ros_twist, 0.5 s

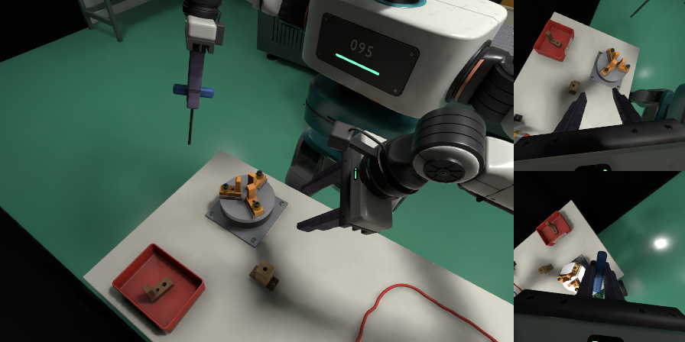R 397 -219 250, 29 4 -95, -51 -84 -20, 17. L 395 109 200, 7 -47 -88, -77 -59 25, 60. Base. Camera 668 251 634, -46 -46 -76, -72 69 2

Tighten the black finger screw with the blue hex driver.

right_twist: {linear: {x: -0.076, y: 0.209, z: 0.005}, angular: {x: -0.18, y: 0.42, z: 0.71}}
right_gripper: {position: 0.000}
left_twist: {linear: {x: 0.025, y: 0.167, z: -0.015}, angular: {x: -0.39, y: -0.69, z: -0.87}}
left_gripper: {position: 0.060}
cmd_vel: {linear: {x: 0.000, y: 0.000}, angular: {z: 0.000}}
